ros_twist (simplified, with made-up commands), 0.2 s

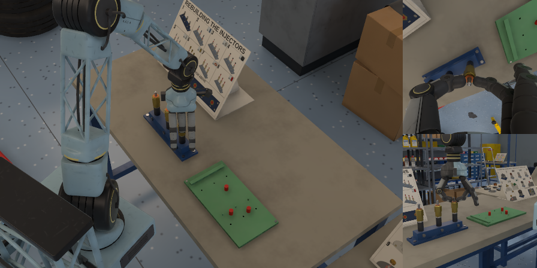R 557 83 135, 0 2 -100, -76 -64 -2, 12, tips 0 -20 158, 30 103 173, 0 16 160, -30 95 176. Camera -392 -682 1434, 54 39 -74, 58 -81 0

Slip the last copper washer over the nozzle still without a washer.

twist: {linear: {x: 0.000, y: 0.000, z: 0.000}, angular: {x: 0.00, y: 0.00, z: 0.07}}
gripper: {position: 0.015}
thumb: {thumb_x: 0.000, thumb_y: 0.000, thumb_z: 0.000}
index: {index_x: 0.000, index_y: 0.000, index_z: 0.000}
middle: {middle_x: 0.000, middle_y: 0.005, middle_z: 0.000}
ring: {ring_x: 0.000, ring_y: 0.000, ring_z: 0.000}
